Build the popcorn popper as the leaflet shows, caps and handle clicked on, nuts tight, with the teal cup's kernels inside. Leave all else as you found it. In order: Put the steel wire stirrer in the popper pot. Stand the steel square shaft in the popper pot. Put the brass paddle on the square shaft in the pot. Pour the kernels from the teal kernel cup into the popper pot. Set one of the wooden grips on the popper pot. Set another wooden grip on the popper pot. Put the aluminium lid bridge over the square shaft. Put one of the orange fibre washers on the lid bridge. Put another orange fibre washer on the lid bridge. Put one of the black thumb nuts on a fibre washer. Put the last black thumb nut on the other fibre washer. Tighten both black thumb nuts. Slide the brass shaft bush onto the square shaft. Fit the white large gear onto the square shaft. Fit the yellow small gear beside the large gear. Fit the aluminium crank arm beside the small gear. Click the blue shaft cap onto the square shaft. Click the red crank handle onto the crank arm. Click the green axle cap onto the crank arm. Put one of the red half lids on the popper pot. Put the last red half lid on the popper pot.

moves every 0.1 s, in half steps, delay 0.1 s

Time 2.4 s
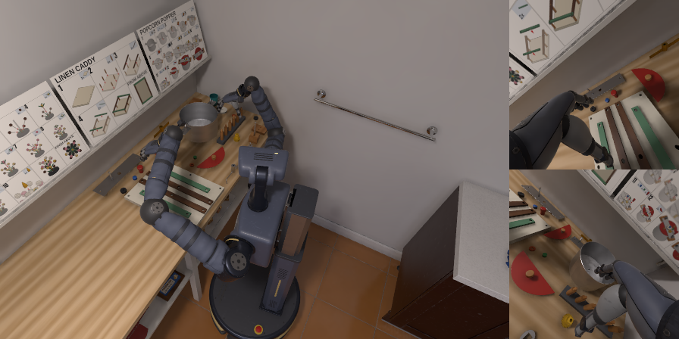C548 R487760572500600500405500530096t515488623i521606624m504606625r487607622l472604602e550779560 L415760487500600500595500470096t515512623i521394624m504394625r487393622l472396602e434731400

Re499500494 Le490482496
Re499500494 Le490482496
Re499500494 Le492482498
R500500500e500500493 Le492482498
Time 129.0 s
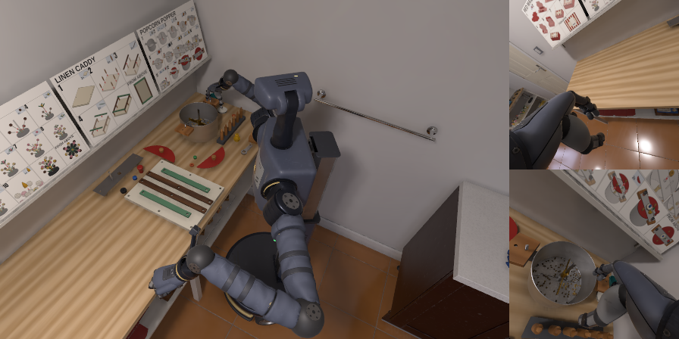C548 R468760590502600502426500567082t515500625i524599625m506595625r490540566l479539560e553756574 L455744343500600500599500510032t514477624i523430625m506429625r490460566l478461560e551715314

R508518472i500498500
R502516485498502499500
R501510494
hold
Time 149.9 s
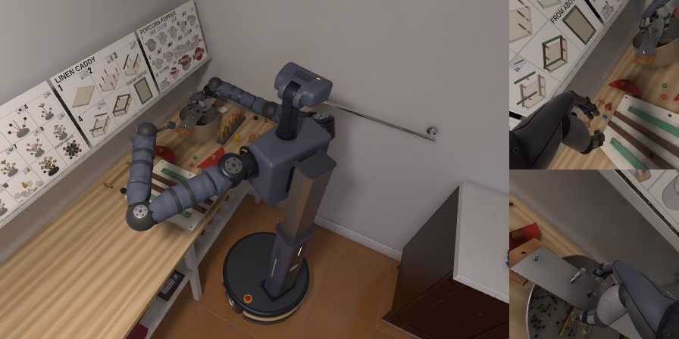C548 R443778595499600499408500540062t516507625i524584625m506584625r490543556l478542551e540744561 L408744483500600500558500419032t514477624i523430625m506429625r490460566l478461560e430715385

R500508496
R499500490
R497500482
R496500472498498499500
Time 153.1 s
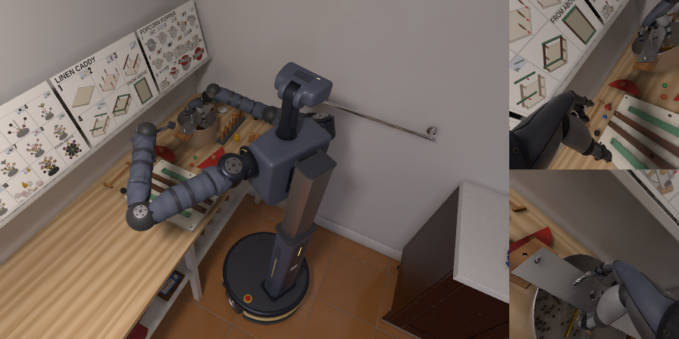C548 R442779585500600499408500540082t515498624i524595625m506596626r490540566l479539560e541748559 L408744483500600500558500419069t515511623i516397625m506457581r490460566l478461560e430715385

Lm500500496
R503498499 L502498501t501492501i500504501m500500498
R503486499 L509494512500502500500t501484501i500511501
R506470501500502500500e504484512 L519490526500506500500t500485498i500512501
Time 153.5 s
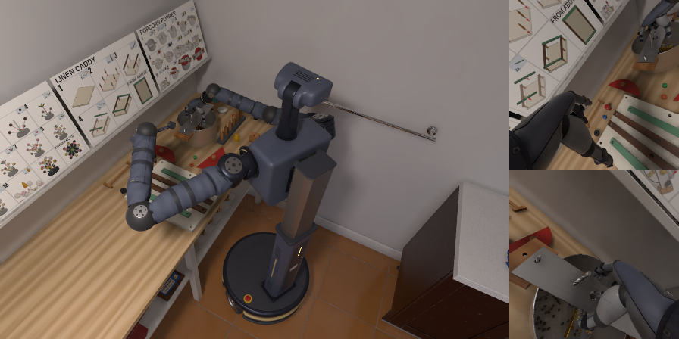C548 R442779585500600499408500540082t515498624i524595625m506596626r490540566l479539560e541748559 L408744483500600500558500419069t515510623i515396624m506457575r490460566l478461560e430715385

R516452508500504500500 L532490543500508500500t500488493i500513495
R530444512500506500500 L544492558500510500500t500488485i500513487
R551438520500512500500 L556494572500514500500t501490485i501513483
R569438526500516500500 L562496583502516501500t501489490i501510488
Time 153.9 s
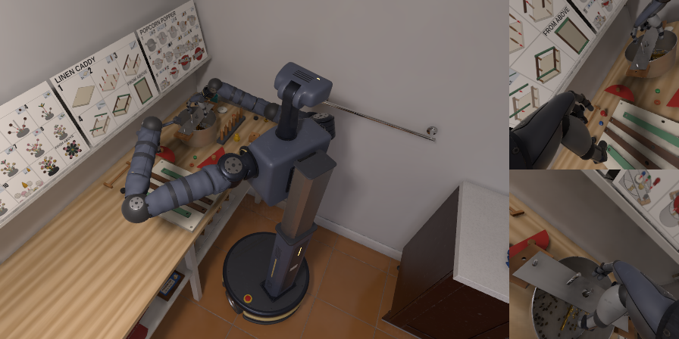C548 R446769586499600499410500543082t515498624i524595625m506596626r490540566l479539560e545745564 L416742493500600499553499415035t516487613i515418616m506456574r490460566l478461560e423710396

R580442530500518500500 L564506587502518501500i501508495
R584446531500518500500 L562522583500516500500i500503500
R587446530499518497500 L555546574500514500500t500499499i500501499e476484577
R587446530499518497500 L547570562503512499500t500494498i501506498m500500498r500499498l501499498e484496568
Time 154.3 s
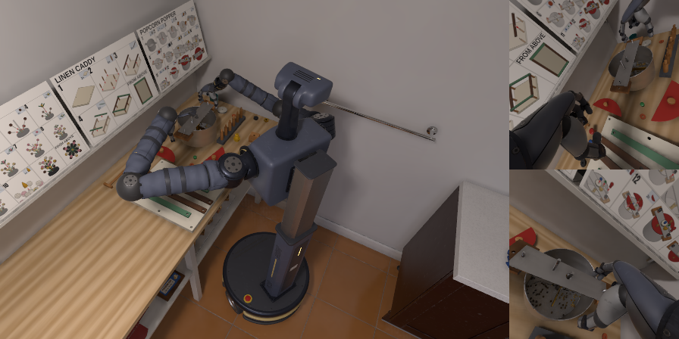C548 R463756592499600500416499555082t515498624i524595625m506596626r490540566l479539560e557745571 L429745511500600499542500409022t516479607i516427608m506456574r490460566l478461560e416706414

R587446530498520499500 L538586549503510499500t500501500i500501500m501500500r500499500l501500500e487510555
R585448529498520499500 L531596541503508499500t500497500i501506499m500500499r500500499l500500499e489522552
R581454529499518497500 L524602534502508501500t500501501i499498501m500500501r500500501l500500501e491530546
R578462529501516498500 L519606526i500498501e492534540
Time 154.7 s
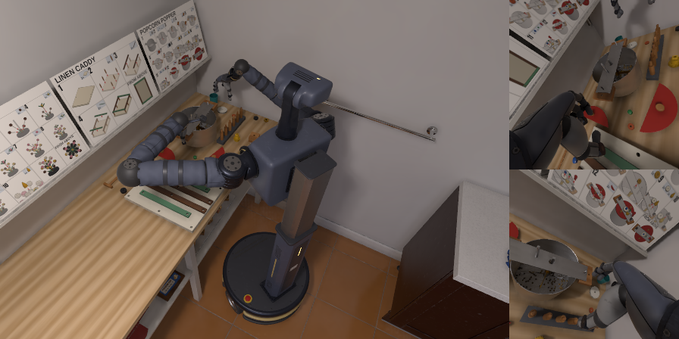C548 R482745598499600499425500566082t515498624i524595625m506596626r490540566l479539560e568742575 L437764522500600500535500406018t516477606i517432607m506456573r490460565l479461559e414709425

R581482529500518500500 L515608518500504500500r500500501e494538536
R584498528498518499500e535506505 L510604514e497542531
R579508528498518499500e562508506 L508594510502502501500e500542526
R570512524500516500500 L506582506e500536519
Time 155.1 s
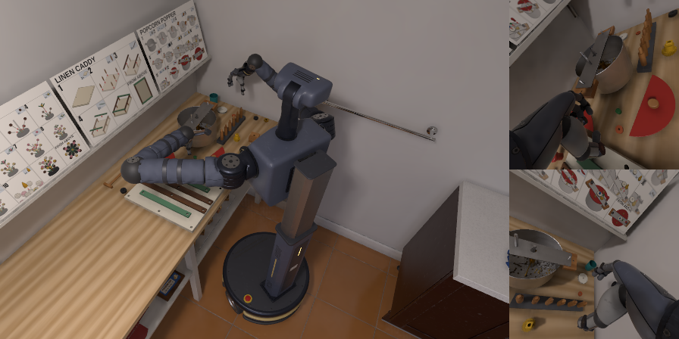C548 R499742605499600499434500575082t515498624i524595625m506596626r490540566l479539560e580744577 L440786526500600500532500405020t516477606i517428608m506456574r490460566l479461559e413718433

R558516520501512498500 L503566502
R543516515500508500500 L502552501
R525516509500506500500 L500538500
R513514506 L498524499
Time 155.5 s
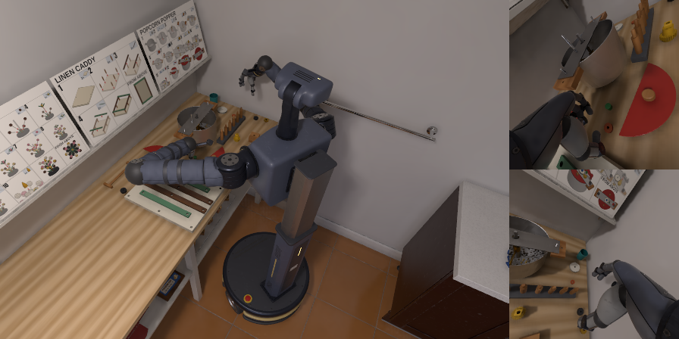C548 R510745608499600500441499581082t515498624i524595625m506596626r490540566l479539560e589746577 L441800527499600500532501405020t516477606i517428608m506456574r490460566l479461559e414724436

L498510499500500500500
L502502501
hold
hold
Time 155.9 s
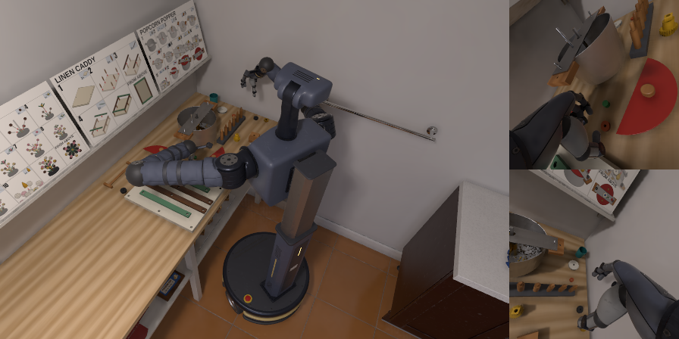C548 R511747609499600500441500581082t515498624i524595625m506596626r490540566l479539560e590746576 L440802526499600500532501405020t516477606i517428608m506456574r490460566l479461559e414724436

L502516501
L503532502500502500500
L503544502
L501546503i500501500
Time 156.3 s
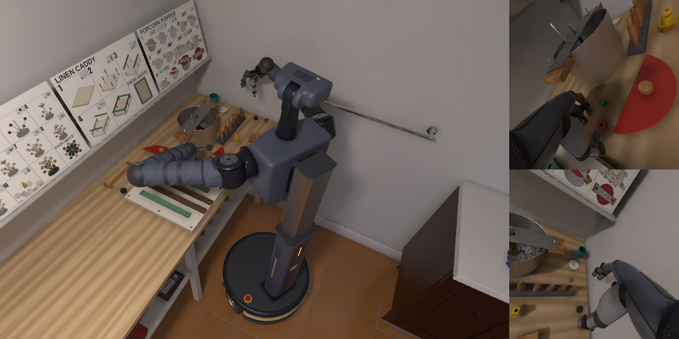C548 R511747609499600500441500581082t515498624i524595625m506596626r490540566l479539560e590746576 L441807527500600500531501405020t516477606i517428608m506456574r490460566l479461559e414726437

L502538501t501497499i500503499m500500499r500500499l500500499
L502524501t501500500i500501500m500500501r499500500l500501500
L502512501t501500500m500500501l500500501
Lr500500501l500500501
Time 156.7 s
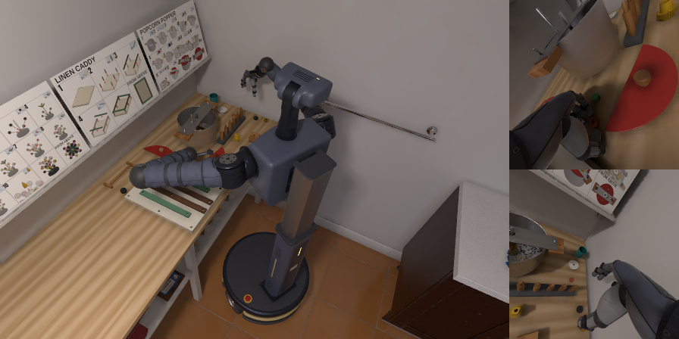C548 R511747609499600500442500581082t515498624i524595625m506596626r490540566l479539560e590746576 L441814527500600501531501405018t517476606i517431607m506456575r490460566l479461559e415731438

hold
Lt500496500i500503500
Li500504500
Lt500496500
Lt500497500i500504500
Li500504501
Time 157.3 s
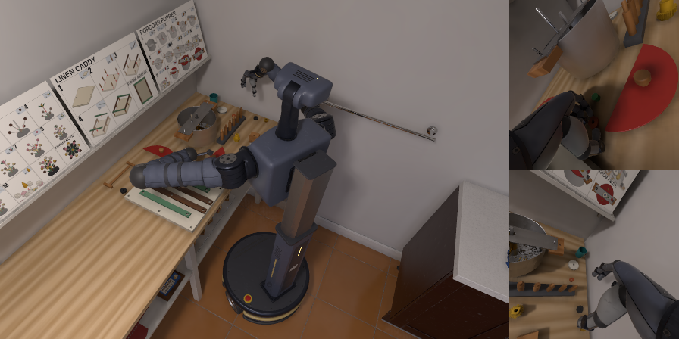C548 R511747609499600500441500581082t515498624i524595625m506596626r490540566l479539560e590746576 L441814527500600501531501405012t517473606i517434607m506456575r490460566l478461560e415731438

Lt500498501i500504501
Lt500497500i500504500
Lt500501500i500501500m500500499
Lt500498499i500502499m500500497r500500498l501500498
Lt501498498i501503498r500500497
Lt501496499i501504499m500500497r500500497l501500497
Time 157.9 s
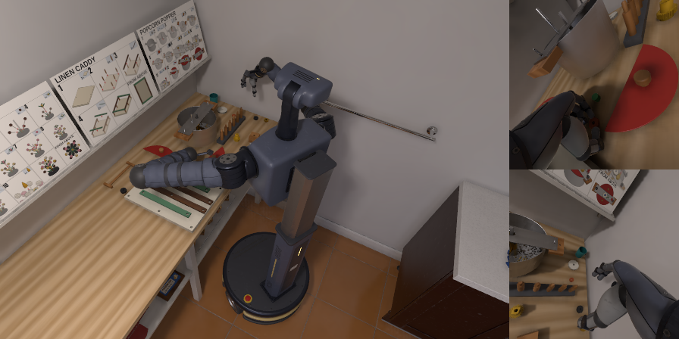C548 R511747609499600500441500581082t515498624i524595625m506596626r490540566l479539560e590746576 L441814527500600501531501405009t517471606i518438607m506456573r490460565l479461559e415731438

Lm500500497r500500497
Lm500500497r500500497l501500497
Lm500500497r500500497
Lm500500497r500500497l500500498
